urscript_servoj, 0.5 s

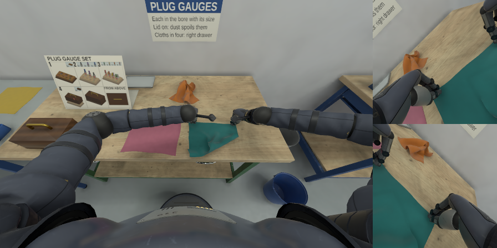R joints 83 61 -113 109 37 -42 69, 531 -267 925, 0 1 -100, 99 14 0, 0, tips 16 46 124, 26 51 126, 6 48 124, -10 41 58, -22 40 53. L joints 64 16 -89 93 29 -73 74, 542 -38 925, 1 0 -100, -98 19 -1, 0, tips 16 -51 122, 25 -51 125, 6 -47 123, -10 -41 58, -22 -40 53. Torso joints 792. Base. Head 0 54. Camera 123 0 1493, 58 0 -81, 0 -100 0
servoj([1.4474, 1.0571, -1.9778, 1.8993, 0.6503, -0.7309, 1.2019]) # right
rq_move(255) # right
set_thumb([0.016, 0.046, 0.124]) # right
set_index([0.026, 0.051, 0.126]) # right
set_middle([0.006, 0.048, 0.124]) # right
set_ring([-0.010, 0.041, 0.058]) # right
set_little([-0.022, 0.040, 0.053]) # right
servoj([1.1181, 0.2769, -1.5503, 1.6299, 0.5027, -1.2717, 1.3000]) # left
rq_move(255) # left
set_thumb([0.016, -0.051, 0.122]) # left
set_index([0.025, -0.051, 0.125]) # left
set_middle([0.006, -0.047, 0.123]) # left
set_ring([-0.010, -0.041, 0.058]) # left
set_little([-0.022, -0.040, 0.053]) # left
set_torso([0.792])
set_base([0.000, 0.000, 0.0000])
set_head([0.0015, 0.9493])

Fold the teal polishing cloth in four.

servoj([1.4366, 1.0826, -1.9652, 1.9476, 0.6100, -0.7633, 1.2383]) # right
rq_move(228) # right
set_thumb([0.015, 0.032, 0.124]) # right
set_index([0.023, 0.062, 0.125]) # right
set_middle([0.006, 0.062, 0.125]) # right
set_ring([-0.010, 0.041, 0.065]) # right
set_little([-0.021, 0.039, 0.059]) # right
servoj([1.1157, 0.2844, -1.5480, 1.6707, 0.4972, -1.3029, 1.3146]) # left
rq_move(214) # left
set_thumb([0.014, -0.029, 0.124]) # left
set_index([0.024, -0.065, 0.125]) # left
set_middle([0.006, -0.064, 0.125]) # left
set_ring([-0.010, -0.040, 0.066]) # left
set_little([-0.021, -0.039, 0.059]) # left
set_base([0.000, 0.000, -0.0001])
